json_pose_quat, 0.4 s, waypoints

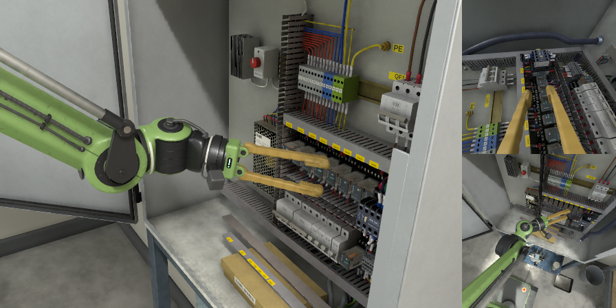R 758 -209 308, 75 -64 -15, -19 1 -98, 33. Camera 274 -699 651, 49 77 -41, 84 -54 0
{"arm": {"position": [0.758, -0.209, 0.308], "rotation": [0.239, -0.356, 0.671, -0.605], "gripper": 0.033}}

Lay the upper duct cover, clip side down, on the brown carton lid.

{"arm": {"position": [0.766, -0.219, 0.348], "rotation": [0.304, -0.298, 0.637, -0.642]}}
